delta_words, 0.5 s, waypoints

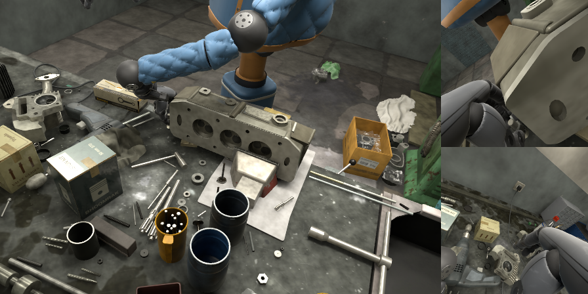R -237 281 801, 0 100 0, -87 0 -49, 96, tips 17 -13 122, 29 106 124, 6 107 125, -18 107 121. L -106 611 778, 8 100 -3, -42 1 -91, 13, tips 17 -35 121, 25 -65 123, 6 -64 123, -13 -40 65. Camera 647, 6 68 73, 100 -9 0

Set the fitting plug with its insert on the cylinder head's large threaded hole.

R right 0 tipaway 0 L down 6 near 1 tipaway 0 open 13t500509503i500497502m500497502r500500502
